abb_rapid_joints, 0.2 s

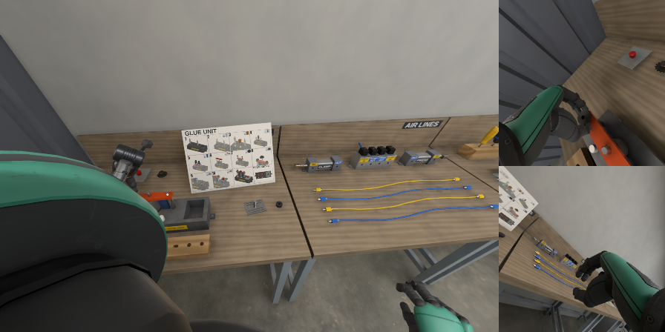R joints 20 74 -79 131 -66 -54 109, 366 -168 184, 70 11 -71, 65 31 69, 19, tips 15 30 124, 24 64 125, 6 64 125, -10 40 66, -22 39 59. L joints -17 29 46 103 -4 -100 74, 192 665 167, 0 1 -100, 43 -90 -1, 21, tips 15 -27 124, 24 -62 126, 6 -64 125, -10 -43 56, -22 -41 51. Torso joints 419. Base. Head 34 40. Camera 74 48 668, 63 44 -64, 56 -83 0
T_ROB_R: MoveAbsJ [19.6,73.8,-79.3,131.0,-65.7,-54.2,108.8], vmax, fine, tool0;
T_ROB_R: g_MoveTo 19.4;
T_ROB_R: Set_thumb [15.0,29.6,124.2];
T_ROB_R: Set_index [23.9,63.8,124.9];
T_ROB_R: Set_middle [6.5,64.1,125.3];
T_ROB_R: Set_ring [-9.8,40.1,66.2];
T_ROB_R: Set_little [-21.5,39.4,59.2];
T_ROB_L: MoveAbsJ [-16.7,28.9,45.6,103.0,-3.8,-100.2,74.1], vmax, fine, tool0;
T_ROB_L: g_MoveTo 20.6;
T_ROB_L: Set_thumb [15.3,-27.4,124.3];
T_ROB_L: Set_index [23.7,-61.9,125.6];
T_ROB_L: Set_middle [6.2,-64.0,124.6];
T_ROB_L: Set_ring [-10.0,-43.0,55.8];
T_ROB_L: Set_little [-21.8,-41.5,51.2];
Set_torso [418.7];
Set_base [0.0,0.0,0.0];
Set_head [34.4,39.6];

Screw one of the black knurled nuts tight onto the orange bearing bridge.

T_ROB_R: MoveAbsJ [19.6,73.9,-79.3,131.0,-65.8,-54.2,108.9], vmax, fine, tool0;
T_ROB_R: g_MoveTo 19.8;
T_ROB_R: Set_ring [-9.9,40.0,65.9];
T_ROB_R: Set_little [-21.5,38.9,59.2];
T_ROB_L: MoveAbsJ [-17.0,28.5,45.5,103.5,-4.0,-100.5,74.2], vmax, fine, tool0;
T_ROB_L: g_MoveTo 5.7;
T_ROB_L: Set_thumb [18.0,-46.8,118.5];
T_ROB_L: Set_index [21.6,-50.3,121.9];
T_ROB_L: Set_middle [6.0,-56.7,121.9];
T_ROB_L: Set_ring [-10.4,-42.4,56.0];
T_ROB_L: Set_little [-21.1,-40.7,52.1];
Set_base [0.0,-0.1,0.0];
Set_head [34.3,39.6];
